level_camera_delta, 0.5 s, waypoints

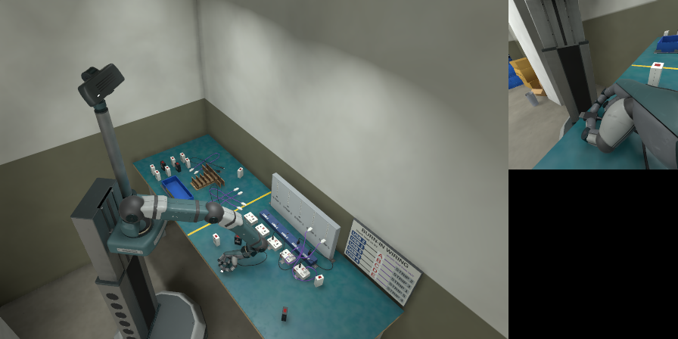R -140 1594 1075, -44 64 -62, -81 0 58, 4, tips 17 33 106, 20 59 109, 6 45 64. Base. Camera 1617, 1 65 76, 100 -1 0

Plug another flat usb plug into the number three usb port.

R500492500500500498496t501512494i501486491m500500499 B500500500
